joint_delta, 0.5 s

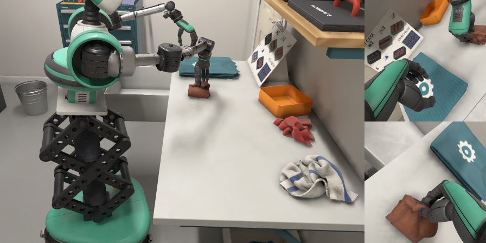R joints 90 -14 -87 34 92 -71 -34, 552 140 850, -8 -32 -94, 15 93 -33, 2, tips 15 38 126, 21 54 126, 4 55 126, -13 48 122, -28 49 109. L joints 72 71 -50 82 98 -71 -32, 564 405 973, 0 0 -100, -79 61 0, 45, tips 15 -16 124, 21 -77 125, 4 -77 125, -12 -77 121, -28 -80 109. Torso joints 222. Base. Camera 30 -1280 1520, 25 82 -51, 96 -28 2

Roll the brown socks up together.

R495486498478494502488498t507548471i497473486m501486493r500499500l500500500 L500500500499501500499501t500500500i500499500m500499499r500500500l501500500 B500500500
